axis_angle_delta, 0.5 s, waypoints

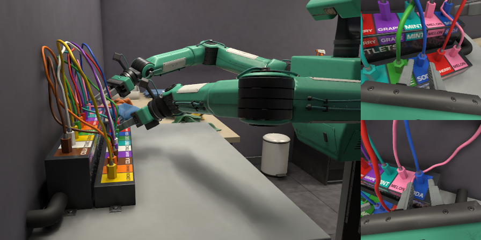R 826 -239 147, 78 41 -48, 47 -88 0, 29. L 743 -107 80, 78 -41 -47, -47 -88 0, 29. Base. Camera 726 880 335, -16 -96 -23, -99 17 0

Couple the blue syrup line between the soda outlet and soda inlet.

right position: -15.6 -4.7 2.2; rotation: 0.54 -0.68 0.49 0.1
left position: -9.2 5.5 4.0; rotation: 0.97 0.19 0.14 0.1
base: 0.0 0.0 0.0
